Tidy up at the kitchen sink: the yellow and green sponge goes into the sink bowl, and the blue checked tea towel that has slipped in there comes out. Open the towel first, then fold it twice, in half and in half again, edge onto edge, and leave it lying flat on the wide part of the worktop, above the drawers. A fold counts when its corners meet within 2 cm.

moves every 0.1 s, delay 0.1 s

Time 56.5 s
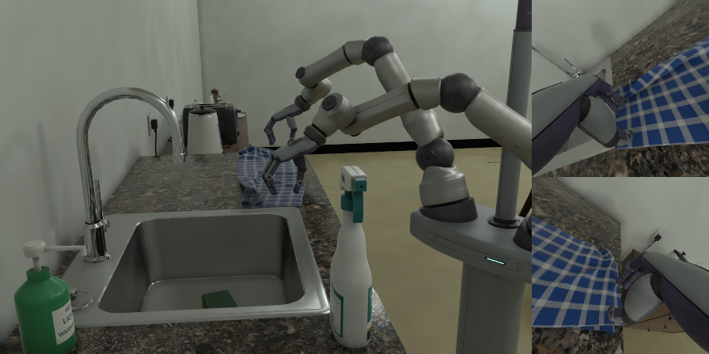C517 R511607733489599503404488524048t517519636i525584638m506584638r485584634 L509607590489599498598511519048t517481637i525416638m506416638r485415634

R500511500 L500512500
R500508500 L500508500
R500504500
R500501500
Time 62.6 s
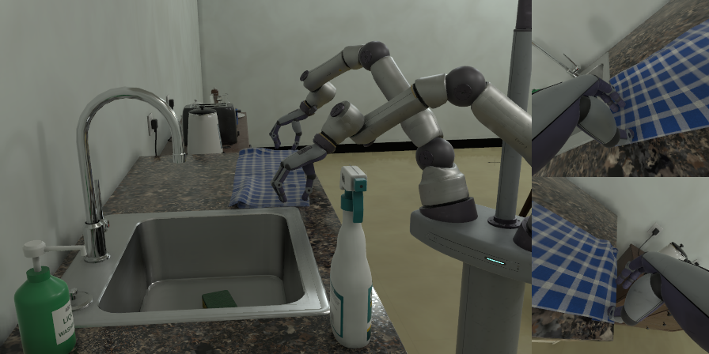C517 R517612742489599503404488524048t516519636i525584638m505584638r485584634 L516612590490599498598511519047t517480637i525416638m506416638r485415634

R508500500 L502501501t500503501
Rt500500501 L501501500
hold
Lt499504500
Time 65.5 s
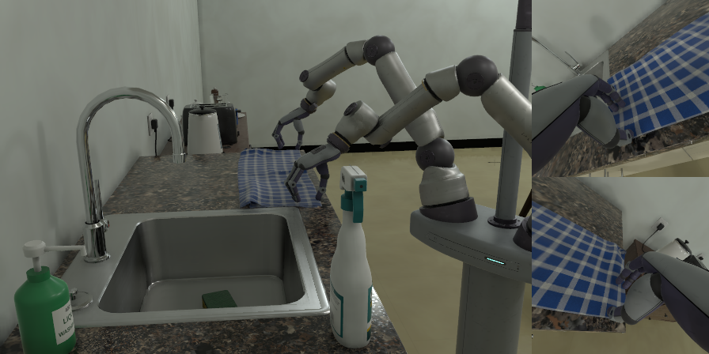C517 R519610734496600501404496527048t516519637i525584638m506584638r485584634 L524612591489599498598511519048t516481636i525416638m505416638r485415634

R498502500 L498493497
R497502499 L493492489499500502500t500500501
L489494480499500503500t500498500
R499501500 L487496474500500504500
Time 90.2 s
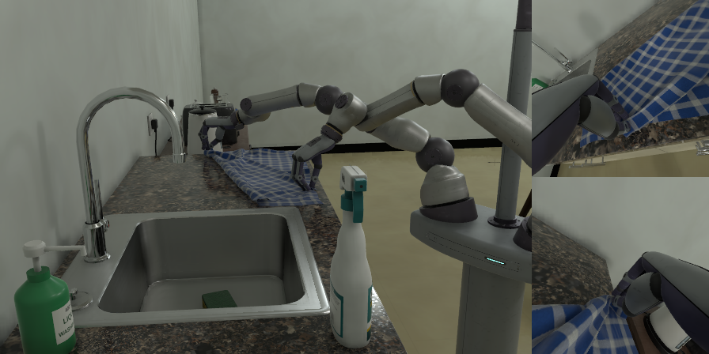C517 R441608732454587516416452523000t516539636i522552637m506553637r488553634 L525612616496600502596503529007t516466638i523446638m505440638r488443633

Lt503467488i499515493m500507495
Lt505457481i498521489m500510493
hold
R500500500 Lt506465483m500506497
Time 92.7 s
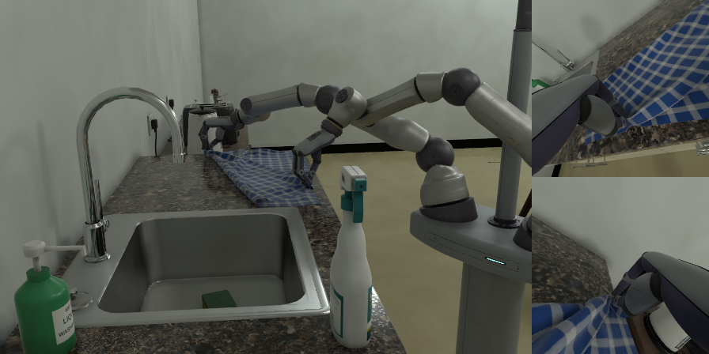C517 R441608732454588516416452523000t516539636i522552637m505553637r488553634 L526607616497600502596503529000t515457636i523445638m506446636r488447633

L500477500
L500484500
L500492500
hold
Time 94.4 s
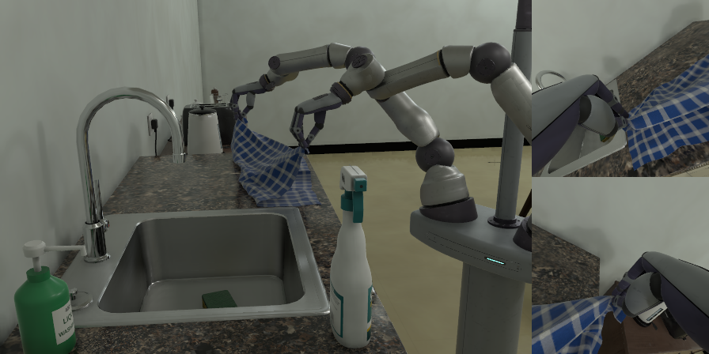C517 R474578731468594509409467526000t516539636i522552637m506553637r488553634 L523576600475597498596525509000t515457636i523445638m506447635r488447633

R539463500499500496500 L503470485499505506500
R538462500 L508466487499503505500
R537461501500500501500 L512463490500501503500
R537462500500499502500 L514462491500500503500
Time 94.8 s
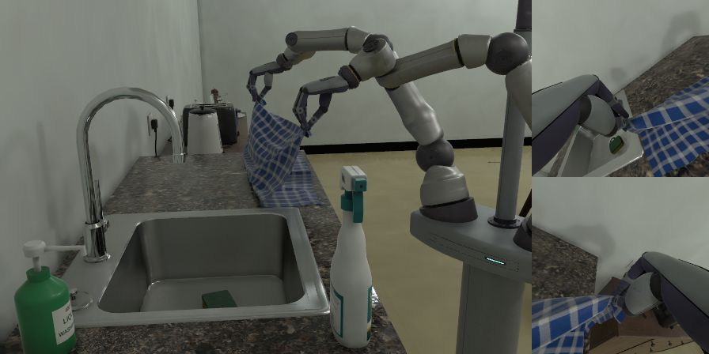C517 R493560731471595509408470527000t516539636i522552637m505553638r488553634 L525560594467594499594533504000t515457636i523445638m506447635r488447633

R538461500500499502500 L515461491500500503500
R536461499500500502500 L515461492500500502500
R536461499501500502500 L515461492500500502500
R537461500501500502500 L515461492499500503500
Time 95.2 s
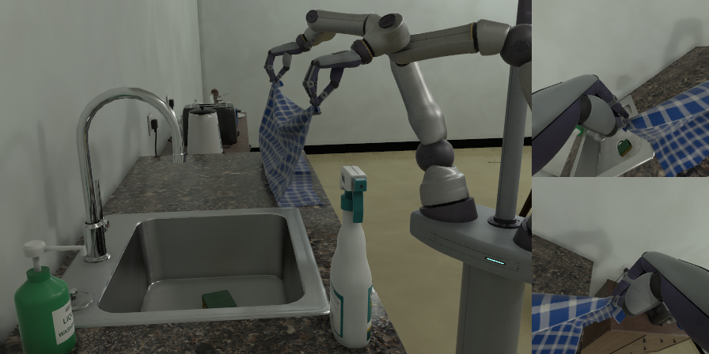C517 R509543730468594509409466526000t516539636i522552637m505553638r488553634 L532543590463593499593537504000t515457636i523445638m505447635r488447633

R537461501500500503500 L515461492499500503500
R536461500500500503500 L515461492500500502500
R537460500501500502500 L515461491500500502500
R537462500501500502500 L516462491500500503500m500506497
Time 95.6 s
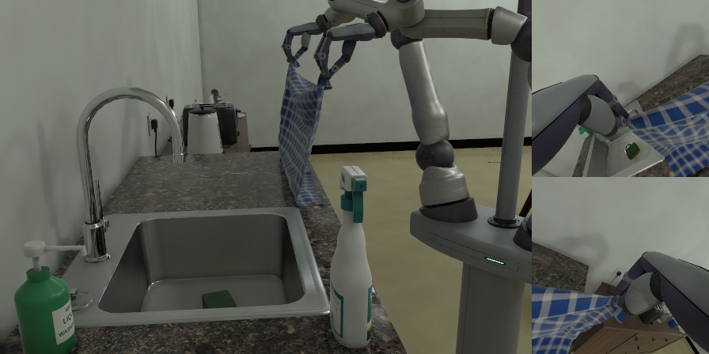C517 R525526730464593511411462525000t516539636i522552637m505553637r488553634 L538526586459591499591541503000t514456636i523445638m506448635r488447633

R535467500 L515466492
R531482500499500499500 L514482494500499499500
R527500501498500496500 L514501496500498496500
R520523502498500493500 L514523498500497493500
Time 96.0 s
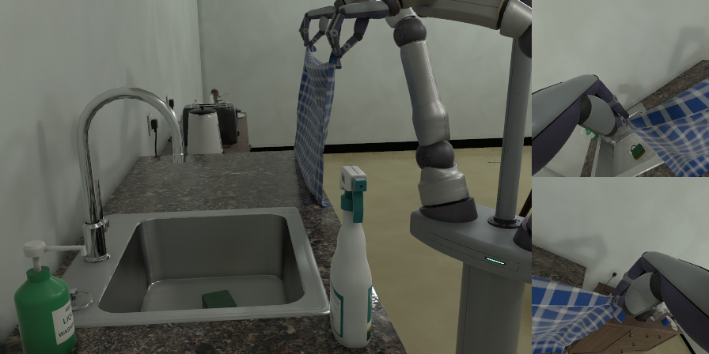C517 R538517729464593510411462525000t516539636i522552637m506553637r488553634 L544517583459591499591541504000t514456636i523445638m506448635r488447633

R516541502497500490500 L513540500500496490500
R513550501497500488500 L512549500501495488500
R511552501497500488500 L511552501501495488500
R507552500497500490500 L507552500501495490500
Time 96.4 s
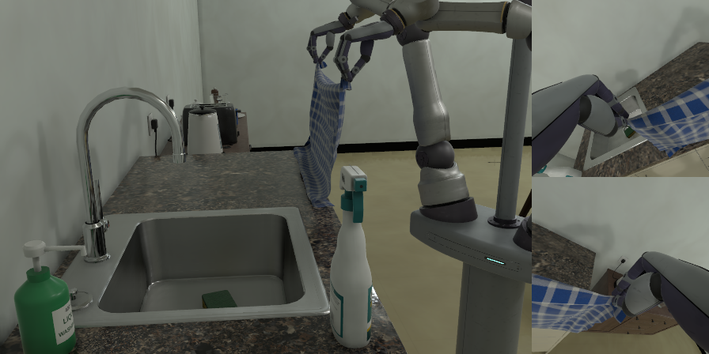C517 R545537730479598506406479527000t516540636i522552637m506553638r488553634 L551537583475597497596525511000t514456636i523445638m505448635r488447633

R502553501497500492500 L502553500501495491500
R499553500498500493500 L499553499502495491500
R497554500499500493500 L497554500502495492500
R496553500499500494500 L496553500502494493500
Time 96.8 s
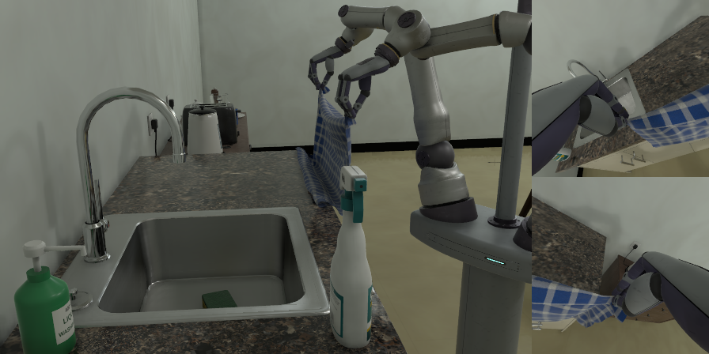C517 R546558730489599502404489527000t516540636i522552637m505553638r488553634 L551558583487599498598513518000t514456636i523445638m505448635r488447633

R496552500499500494500 L495552500501494493500
R493550499499500494500 L492551499501495494500
R488548499499500495500 L487548499501495496500
R477541499499501497500 L477540500500495498500
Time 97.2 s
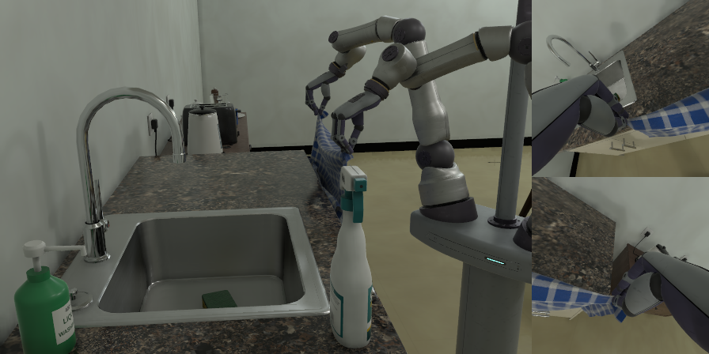C517 R544581730498600501404498527000t516540636i522552637m506553638r488553634 L549581583496600499597504526000t514456636i523445638m506448635r488447633

R467534499 L467534499499496501500
R458529498500500499500 L459530499499497504500
R455525498 L456526498499497505500
R452522497501500501500 L452522499499497507500
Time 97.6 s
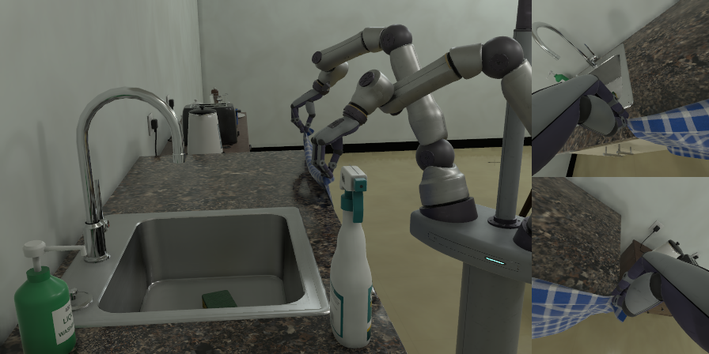C517 R529595729501600499404501528000t516540636i522552637m506553638r488553634 L534595583495600498595506531000t514456636i523445638m505448635r488447633

R451517498501499503500 L451517499498498509500
R450511498501499504500 L451511499498499511500
R448507498501499504500 L449506499498500513500
R447504497502498505500 L448503498498501515500
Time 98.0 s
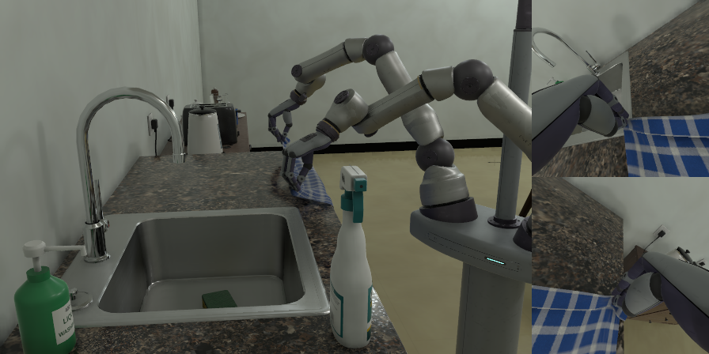C517 R507602729497600500404497526000t516540636i522552637m505553638r488553634 L512602582482598495592519534000t514456636i523445638m505448635r488447633

R449502497502497507500 L449502499499501516500
R451501497502497508500 L450501498499502518500
R455501498502497509500 L453500499500503518500
R457500498502497510500 L455500498500503518500
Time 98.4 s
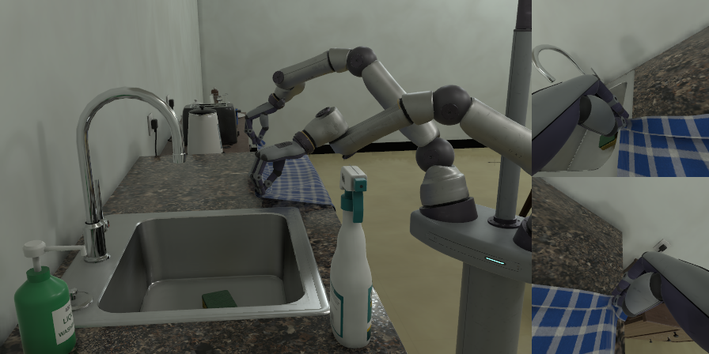C517 R485603728488599503403488522000t516540636i522552637m505553638r488553634 L490603582460592493586540531000t514456636i523445638m505448635r488447633

R461501498502496510500 L459500498500503517500
R471500498501497508500 L469499498501503514500
R481500499500498505500 L479499499501502510500
R491500500500499503500 L490498500
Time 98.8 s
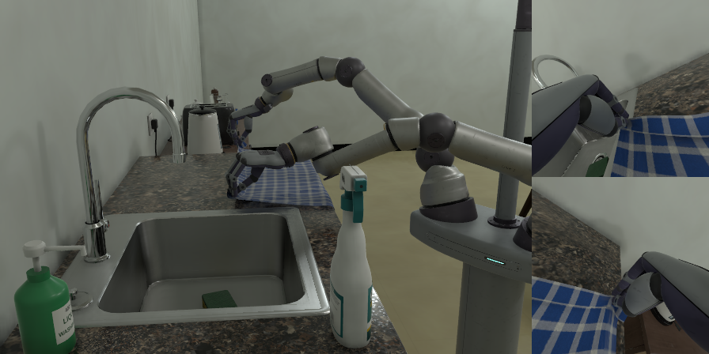C517 R469603727476597504405476517000t516540636i522552637m505553638r488553634 L475603581442581496578557528000t514456636i523445638m506448635r488447633

L496499500
hold
L500500500500500501500
hold
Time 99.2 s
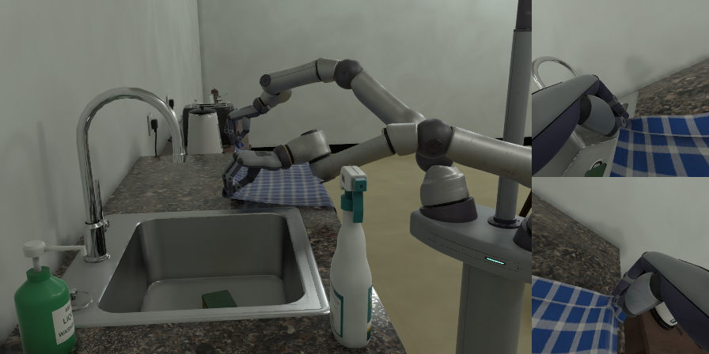C517 R468603727474597504405474516000t516540636i522552637m505553638r488553634 L473603581440580496576559528000t514456636i523445638m505448635r488447633

hold
hold
hold
hold
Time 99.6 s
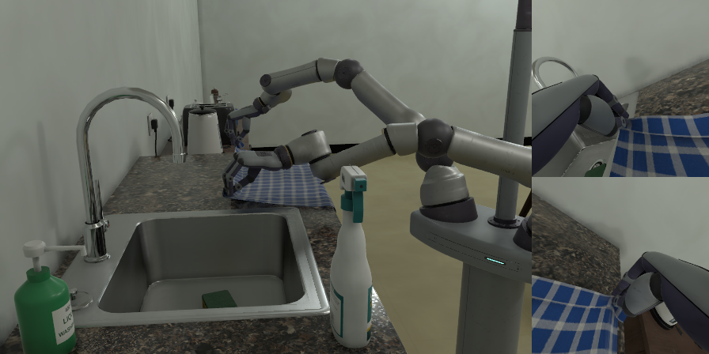C517 R468603727474597504405474516000t516540636i522552637m505553638r488553634 L473603581439579496576559528000t514456636i523445638m505448635r488447633

hold
hold
hold
hold
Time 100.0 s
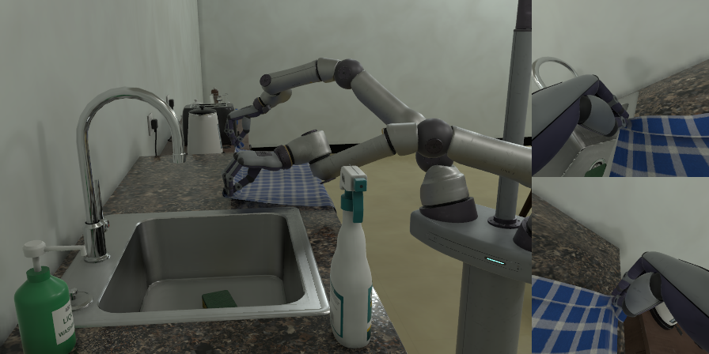C517 R468603727474597504405474516000t516540636i522552637m506553638r488553634 L473603581439579496576559528000t514456636i523445638m505448635r488447633

hold
hold
hold
hold
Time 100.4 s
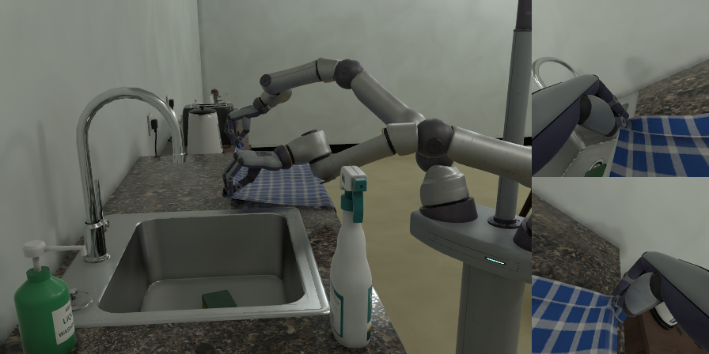C517 R468603727474597504405474516000t516540636i522552637m505553638r488553634 L473603581439579496576559528000t514456636i523445638m505448635r488447633

hold
hold
hold
hold
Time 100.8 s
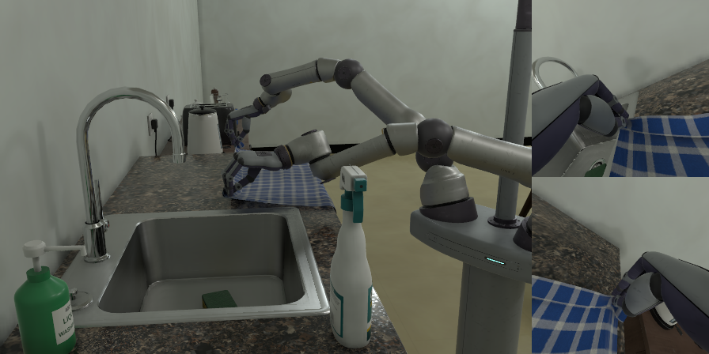C517 R468603727474597504405474516000t516540636i522552637m505553638r488553634 L473603581439579496576559528000t514456636i523445638m505448635r488447633

hold
hold
hold
hold
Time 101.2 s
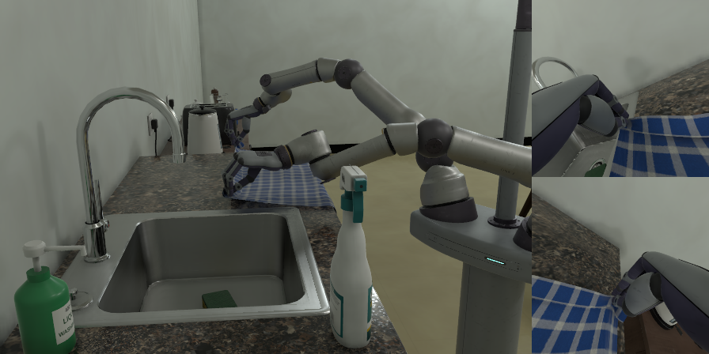C517 R468603727474597504405474516000t516540636i522552637m506553638r488553634 L473603581439579496576559528000t514456636i523445638m506448635r488447633

hold
hold
hold
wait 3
R500493500500500501500 L500493500499501501500
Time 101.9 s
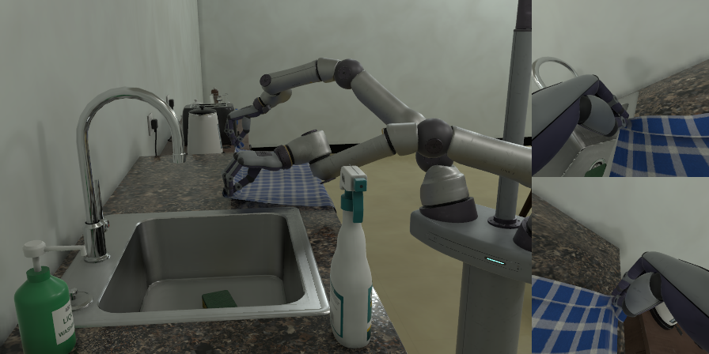C517 R468603727474597504405474516000t516540636i522552637m506553638r488553634 L473603581439579496576559528000t514456636i523445638m505448635r488447633

R501484500501499503500 L501485500499501502500
R502471500501498506500 L502472500498500504500
R503462500501497508500 L503462501497500506500
R504454501501497509500 L505454501497500507500
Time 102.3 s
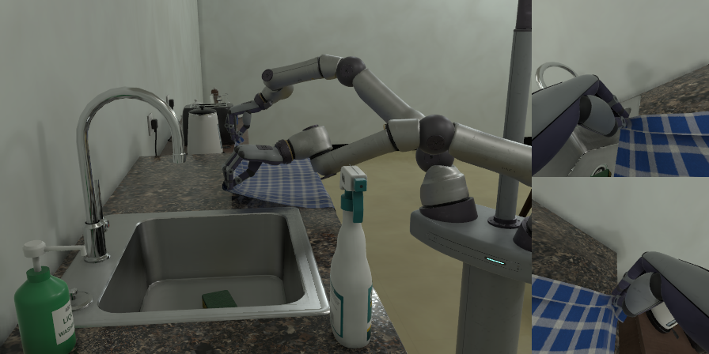C517 R468596727470595505406470515000t516540636i522552637m506553638r488553634 L473596581437577495574562527000t514456636i523445638m505448635r488447633

R504452500501497510500 L505452500497500507500
R505450500501497511500 L506450501498501507500
R507450500500497511500 L507450500498502507500
R508450501500497511500 L508450501498502507500
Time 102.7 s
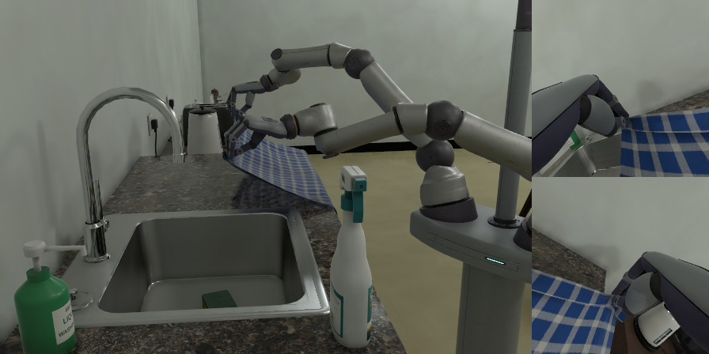C517 R470575727456590505411456510000t516540636i522552637m506553638r488553634 L475575581429570493567570524000t514456636i523445638m505448635r488447633

R509452501501497511500 L508452501499502507500
R509454501501497511500 L507455500499502506500
R508458500500498510500 L507458499499502506500
R505470501500499507500 L505468500499501505500
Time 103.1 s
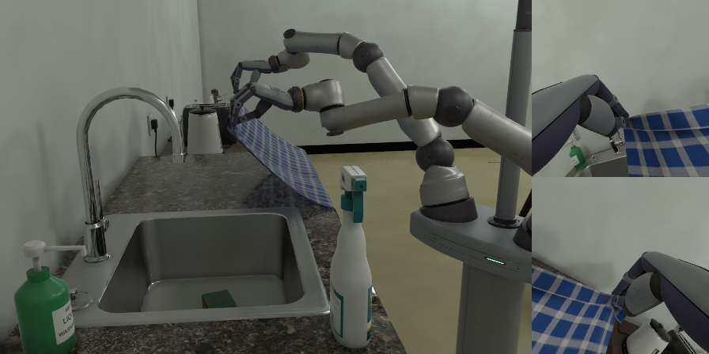C517 R473552727441580504420440505000t516540636i522552637m505553638r488553634 L479552581422562493560578520000t514456636i523445638m506448635r488447633

R503480501500499505500 L503480500500501503500
R501491501 L501491500
R501497500
L500500500
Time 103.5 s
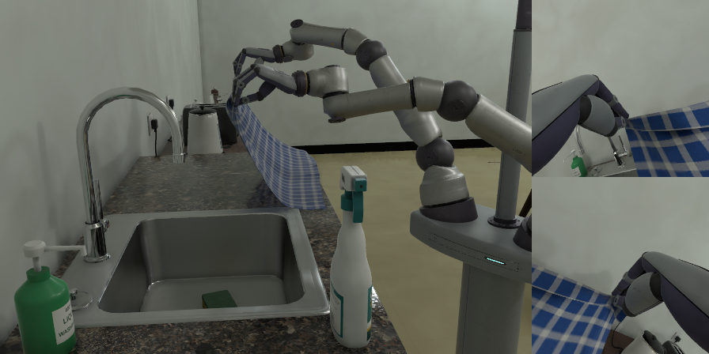C517 R474544727436577504423436504000t516540636i522552637m506553638r488553634 L480544581419559494557580519000t514456636i523445638m506448635r488447633

hold
hold
hold
hold
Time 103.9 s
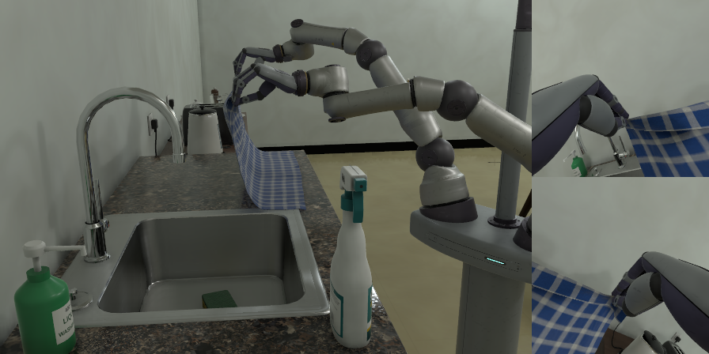C517 R474544727436577503423436504000t516540636i522552637m505553638r488553634 L480544581419559494557580519000t514456636i523445638m506448635r488447633

hold
hold
hold
hold
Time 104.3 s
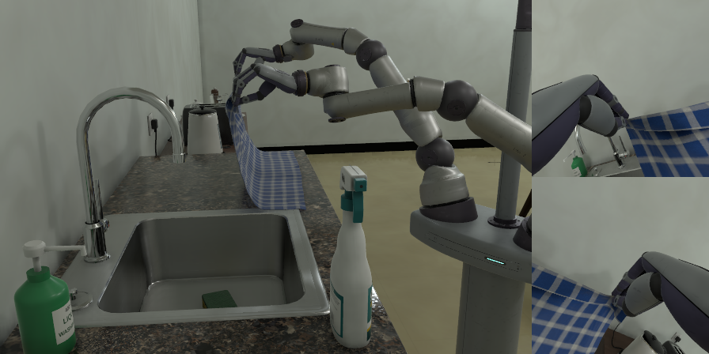C517 R474544727436577503423436504000t516540636i522552637m505553638r488553634 L480544581419559494557580519000t514456636i523445638m505448635r488447633

hold
hold
hold
hold
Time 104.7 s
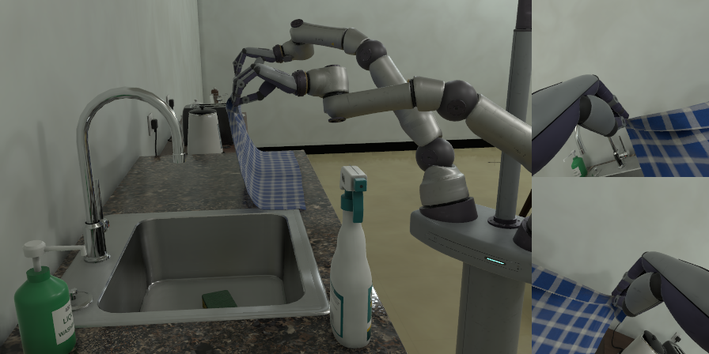C517 R474544727436577503423436504000t516540636i522552637m506553638r488553634 L480544581419559494557580519000t514456636i523445638m506448635r488447633

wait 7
R498506500500500499500 L498507500500499499500
R496515500500500497500 L496515500500499498500
R493528499499501494500 L493528500500499497500
R491537499499502491500 L491537498501498495500
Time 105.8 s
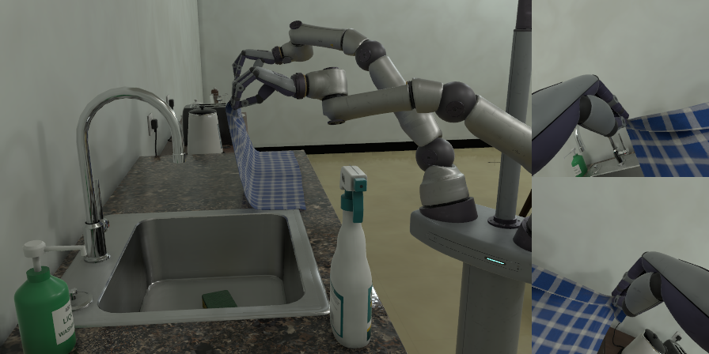C517 R473549727438579503421438504000t516540636i522552637m506553638r488553634 L479548581421560493558579519000t514456636i523445638m505448635r488447633

R489545499500503490500 L489546499501498494500
R490546499500503489500 L490546499501499494500
R493543499499503489500 L493543498501500492500
R498539500499503489500 L497538499501501490500
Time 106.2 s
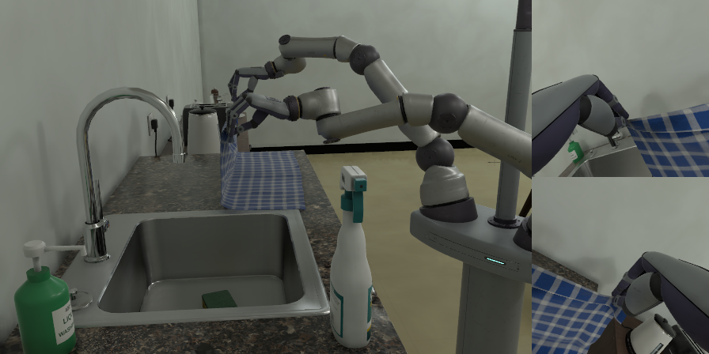C517 R470566727450586505414449508000t516540636i522552637m506553638r488553634 L475566581426566493564574521000t514456636i523445638m506448635r488447633

R506531500499503489500 L504530500502503488500
R512524501499504488500 L510524499502505485500
R516520501499505488500 L514518499501506484500
R518519500499505489500 L516519500501507484500t507466483
